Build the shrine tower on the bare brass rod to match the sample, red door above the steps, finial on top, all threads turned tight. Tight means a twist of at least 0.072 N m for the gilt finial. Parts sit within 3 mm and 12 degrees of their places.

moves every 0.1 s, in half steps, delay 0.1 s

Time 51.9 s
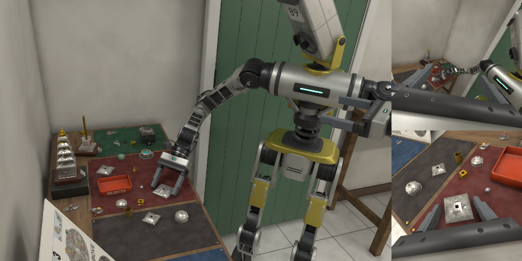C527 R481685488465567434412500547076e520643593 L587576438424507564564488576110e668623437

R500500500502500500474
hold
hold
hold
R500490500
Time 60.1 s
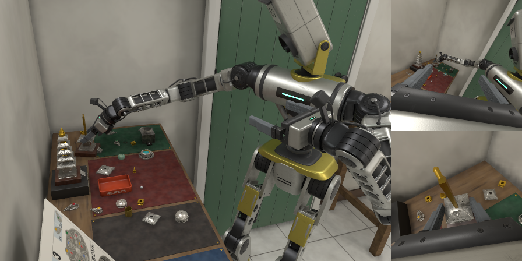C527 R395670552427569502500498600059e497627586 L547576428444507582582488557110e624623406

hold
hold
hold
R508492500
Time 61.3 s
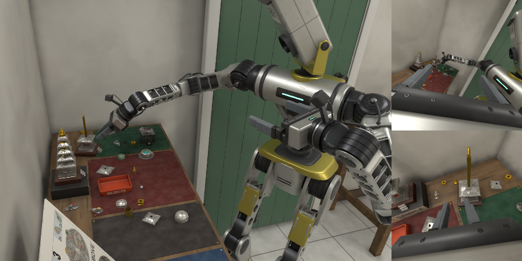C527 R414664540429568484477499597034e506624598 L547576428444507582582488557110e624623406

R547506436498462500500
R547506436498464501500e502488509
R547506436500464502500
R547506436500462500500
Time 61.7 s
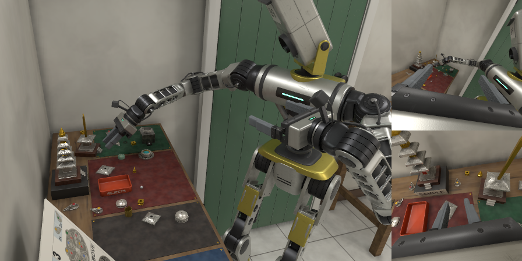C527 R425665526436568464451500587034e507621600 L547576428444507582582488557110e624623406

R547506436498462500500
R549506438498462500500
R551506439498462500500e479468495
R549506436498462501500e471460491
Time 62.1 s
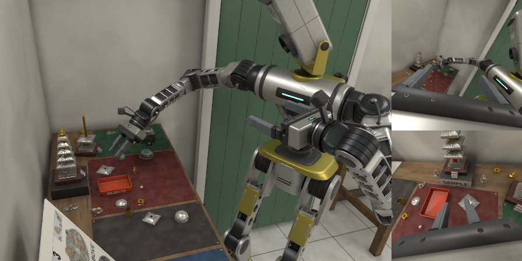C527 R436666512449567447428500570034e503616599 L547576428444507582582488557110e624623406

R550504434498464501500e465458483
R551506437498464500500e462458478
R550506441498462500500e467472475
R548506442498464500500
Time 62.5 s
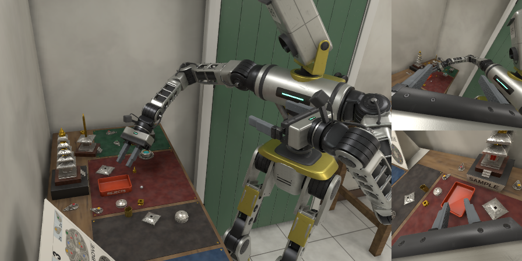C527 R447668498465566434412500547034e496609595 L547577428444507582581488557110e624623406

R548504440498464500500
R552504441498462500500
R550504443498464501500
R541504453500470502500
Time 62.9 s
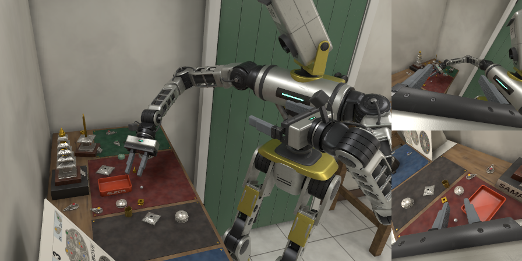C527 R458669485485565426402501521034e495619589 L547576428444507582582488557110e624623406

R529504468500480500500
R517502484500488500500
R508500492
R503500497498498500500
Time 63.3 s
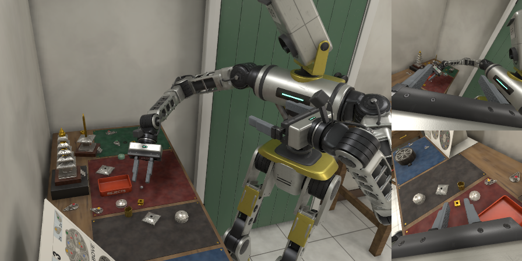C527 R463669478494565424400500507034e495623585 L547576428444507582582488557110e624623406

hold
hold
hold
Re505510497
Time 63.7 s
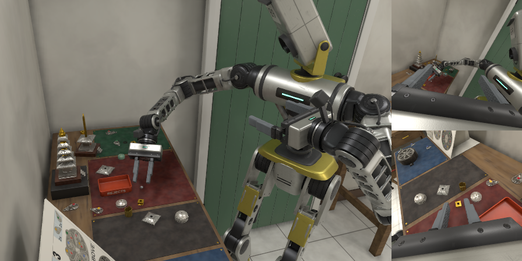C527 R463669478495565424400500507034e495623585 L547576428444507582582488557110e624623406

Re516530496
R500500500e525548492
Re530558487
Re532558481
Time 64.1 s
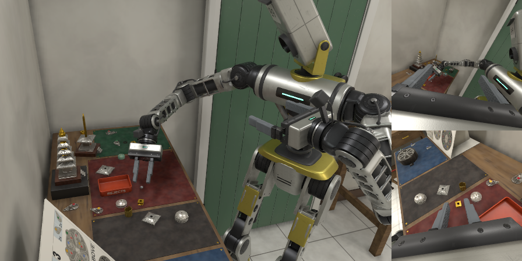C527 R463669478495564424400500507034e500633584 L547576428444507582582488557110e624623406

Re533558475
Re534556472
Re536554466
Re528542470
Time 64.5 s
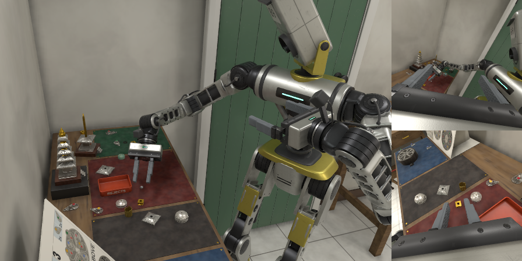C527 R463669478495565424400501507034e508645578 L547576428444507582582488557110e624623406

hold
hold
hold
hold
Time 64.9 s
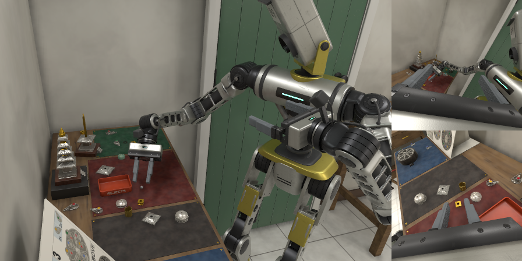C527 R463669478495565424400500507034e509647576 L547576428444507582582488557110e624623406

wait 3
R500510492
R500520484502500500500
R499534473
R500544467
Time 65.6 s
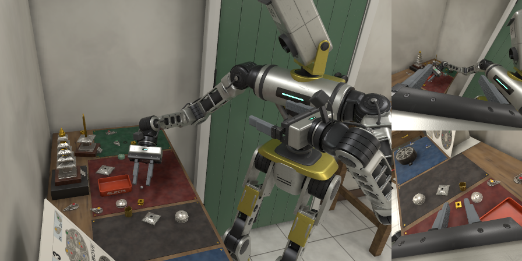C527 R463672476495565424400500507034e509649573 L547576428444507582582488557110e624623406

R501548473
R500544485
R500534494
R500522498
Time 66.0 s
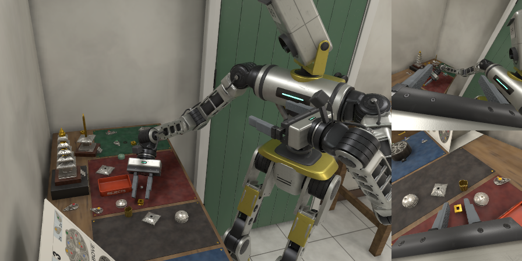C527 R463682471495565424400500507034e510652569 L547576428444507582582488557110e624623406

R500512500
hold
R500502500
hold
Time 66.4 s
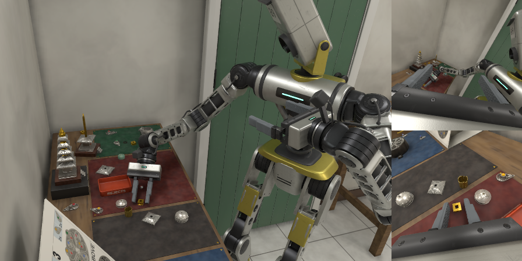C527 R463685471495565424400500507034e511652569 L547576428444507582582488557110e624623406

hold
hold
R500500500500498500475
hold
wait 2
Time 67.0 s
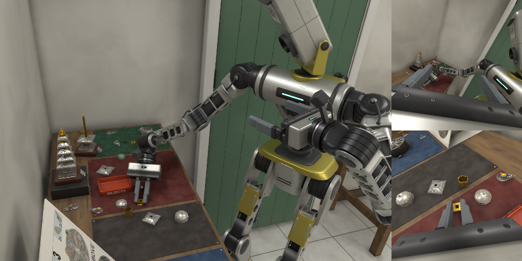C527 R463685471496565424400500506017e511652569 L547576428444507582582488557110e624623406

R500490500
R500472500e498498501
R494450507500504500500e494492507
R485428517500510500500e487484517
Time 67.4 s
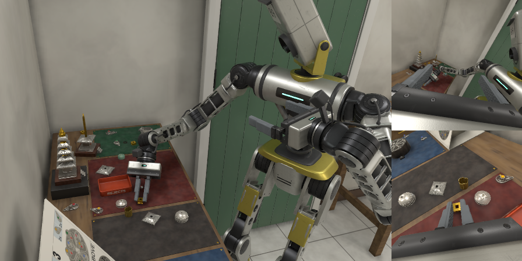C527 R463681471495565424400500506017e510651569 L547576428444507582582488557110e624623406

R473428532500518500500e489480526
R458448549500528500500e500484533
R449464561500536500500e509490535
R446470565500538500500e512492532
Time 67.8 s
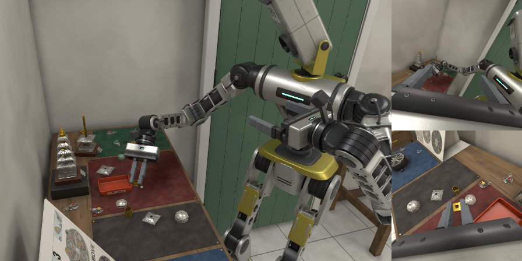C527 R456667479482565426403500523017e510648576 L547576428444507582582488557110e624623406

R446472567500536500500e512492526
R446474567500536500500
R448474567502538500500
R448472565502538500500
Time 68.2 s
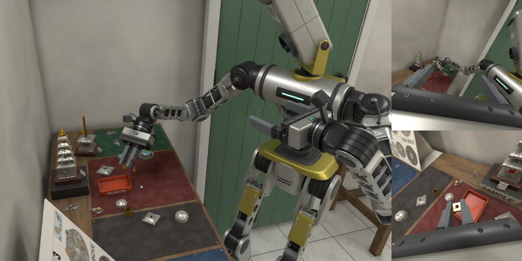C527 R444661494462565434413500550017e512646581 L547576428444507582582488557110e624623406

R448472567500536500500
R448472567500536500500
R448472567500536500500
R448472567500538500500
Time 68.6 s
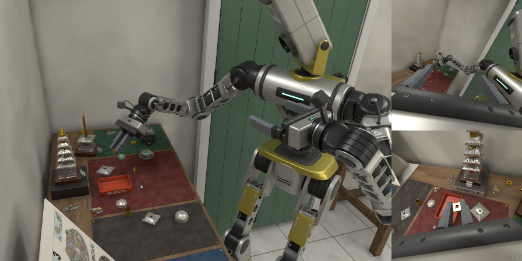C527 R433655509446565447430500572017e512645583 L547576428444507582582488557110e624623406

R449472570502538500500
R449472570502538500500
R449472570500536500500
R449472570500536502500e484494492
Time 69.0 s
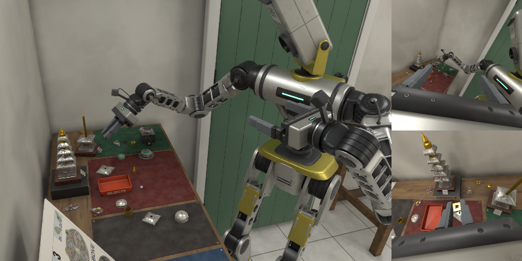C527 R421648524433565465454500589017e509643583 L547576428444507582582488557110e625623406

R451472570501536502500e480492489
R453472569500538500500
R454472567500536500500
R454474565500534500500
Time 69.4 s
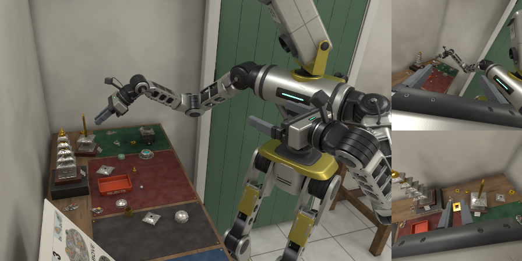C527 R410642540426565485480500598017e505640581 L547576428444507582582488557110e624623406

R463478555500528500500e477468509
R476484537502520500500e483468516
R486492521502512500500e490476514
R493496511500506500500e495484513
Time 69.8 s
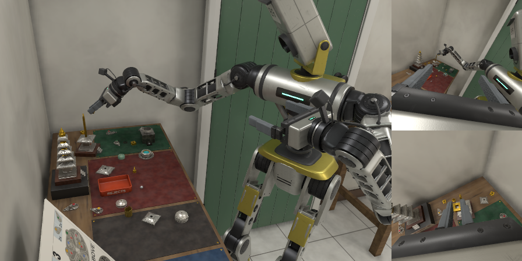C527 R403638550424565499499500600017e501634583 L547576428444507582582488557110e624623406

Re498490510
hold
hold
hold
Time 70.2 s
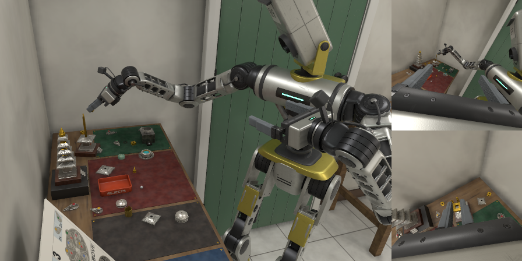C527 R403638551424565500500500600017e500633585 L547576428444507582582488557110e624623406

R500500500
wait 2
R482502499
R465504499503500497500e476468498
R460508502e472454503
R464510503501502496500e478466498
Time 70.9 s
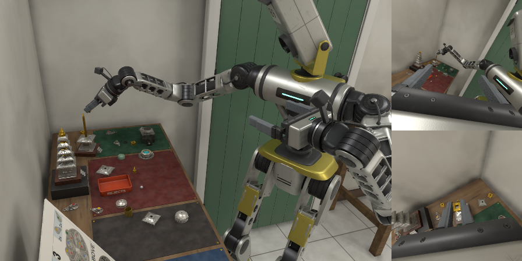C527 R398638551425566501500498600017e496627585 L547576428444507582582488557110e624623406

R479510501e489486495
R494510499
R502512500
R501516502
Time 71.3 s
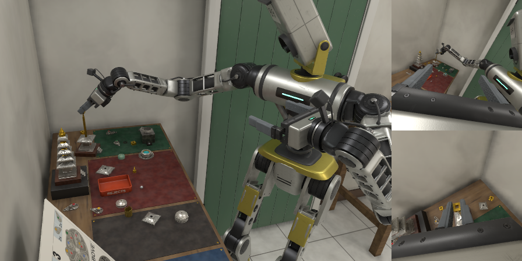C527 R394641551426567502501498600017e495625584 L547576428444507582582488557110e624623406

R500518500
R500522500
R502532500
R502544500
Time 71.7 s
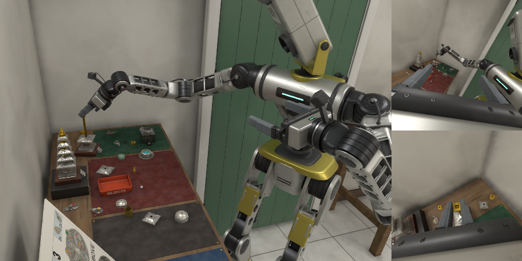C527 R394645551426567502501498600017e496628584 L547576428444507582582488557110e624623406

R500558502
R500568500
R502566500
R502556500
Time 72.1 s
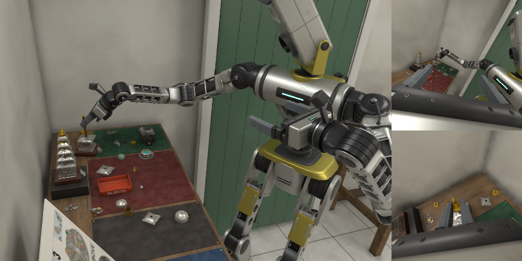C527 R394659551426567502501498600017e499633583 L547576428444507582582488557110e624623406

R500540500
R500528500
R500516500
R500508500
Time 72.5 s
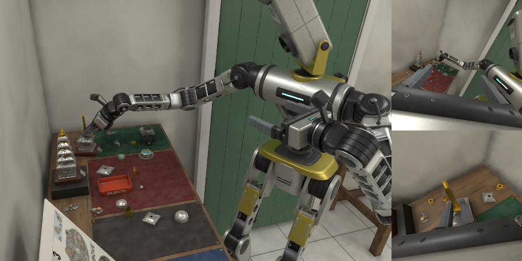C527 R395667552426567502501498600017e500635582 L547576428444507582582488557110e624623406

R500502500
hold
hold
R500500500500500500517
hold
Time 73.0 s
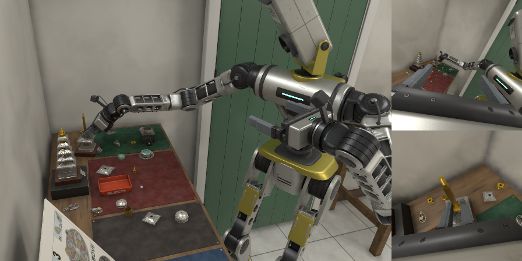C527 R395667552426567502501498600018e500635582 L547576428444507582582488557110e624623406

hold
hold
R508494500
R520486501
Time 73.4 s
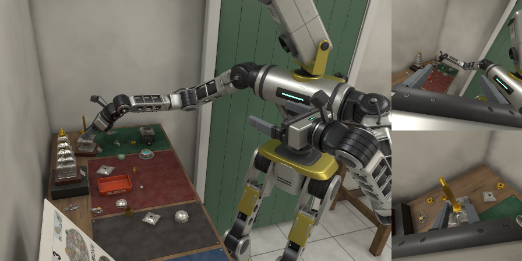C527 R395667552426567502501498600034e501635582 L547576428444507582582488557110e624623406

R539474500500496500534
R557462494500492500500
R555470485500484500500
R535490478500472502500
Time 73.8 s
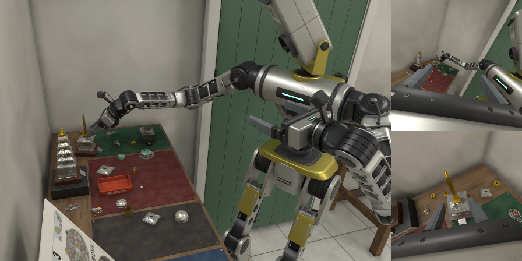C527 R406660550426567497494498600068e507635590 L547576428444507582582488557110e624623406

R520506472498466501500
R516510471498464500500
R516510471500462500500
R515510473500464502500
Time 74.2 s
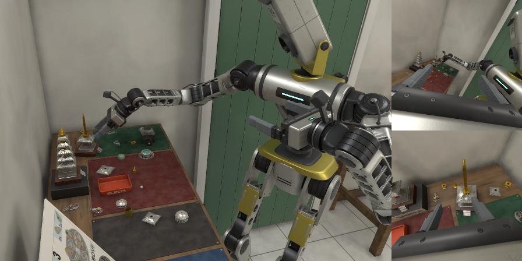C527 R409662545428567479471499596068e510633594 L547576428444507582582488557110e624623406

R515510473498464501500
R515508473498464500500
R515508473498464500500
R518510471498464501500
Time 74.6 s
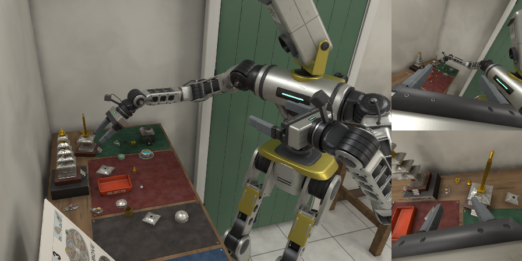C527 R413664539437566459446500584068e510630597 L547576428444507582582488557110e624623406

R519512474498464501500
R519510474500464502500
R518508471500464502500
R517508473498464500500
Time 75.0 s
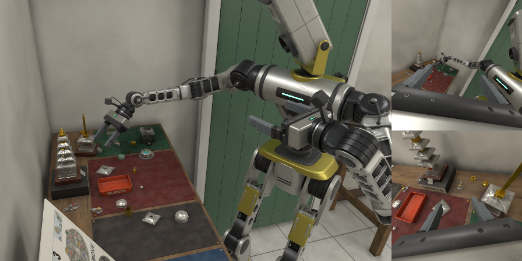C527 R417666533449565443425500566068e509629596 L547576428444507582582488557110e624623406

R519508474498464500500
R521510474500462502500
R521510476500464502500
R518508478498466501500
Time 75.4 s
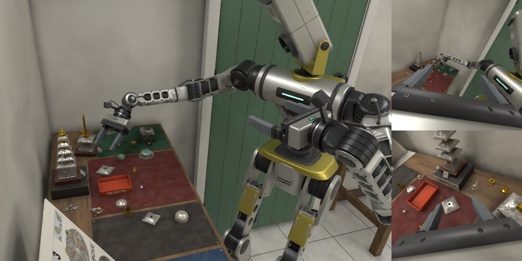C527 R421668527467564430410500543068e505630592 L547576428444507582582488557110e624623406

R515506481498472501500
R510504486500482500500
R506504493500490500500
R502502499500494500500
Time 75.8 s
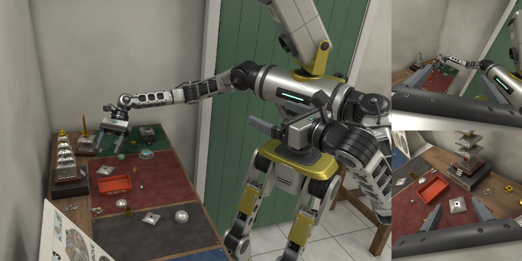C527 R424669523480563425403500526068e503631589 L547576428444507582582488557110e624623406

R502502499
hold
hold
hold
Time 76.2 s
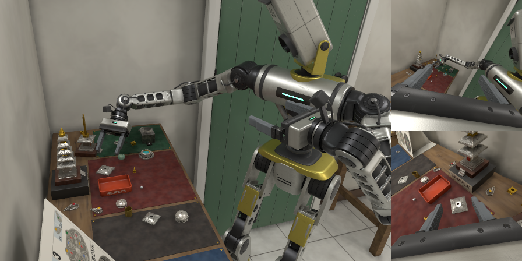C527 R424669523481563425403500524068e503631589 L547576428444507582582488557110e624623406

R498510493
R496520483
R495532472
R494542466500498500500
